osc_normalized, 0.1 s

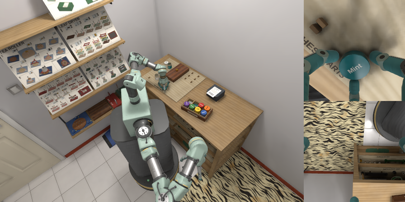R 298 -399 259, 0 0 -100, 0 100 0, 142, tips 0 -82 147, 71 41 147, -71 41 147. L 275 485 24, 0 0 -100, 91 40 0, 55, tips 0 35 146, 31 -18 146, -31 -18 146. Base. Camera 134 -742 1306, -1 65 -76, 98 -16 -14

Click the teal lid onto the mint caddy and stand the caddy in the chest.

[0.000, 0.000, 0.000, 0.000, 0.000, 0.000, -1.00, 0.000, 0.000, 0.000, 0.000, 0.000, 0.000, 0.000, 0.000, 0.000, 0.000, 0.000, 0.000, 0.000, 0.000, 0.000, 0.33, 0.000, -0.010, 0.000, -0.010, 0.004, 0.000, 0.013, 0.004, 0.000, 0.000, 0.000, 0.000]
